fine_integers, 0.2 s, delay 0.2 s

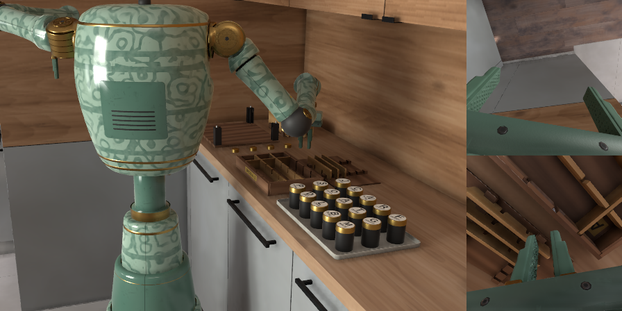R 286 -496 100, -1 -1 -100, 19 98 -1, 18. L 425 369 303, 0 0 -100, 0 100 0, 110. Base. Camera -1687 -367 674, 95 6 -30, 7 -100 1
28558,-49602,10024,-3009,-31216,97,1804,42530,36873,30345,-17,31410,-8,11000,0,0,0

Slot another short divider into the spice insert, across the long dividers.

28259,-55801,8164,4509,-31031,123,1804,42561,36897,30320,-16,31412,-4,11000,-4,-2,0
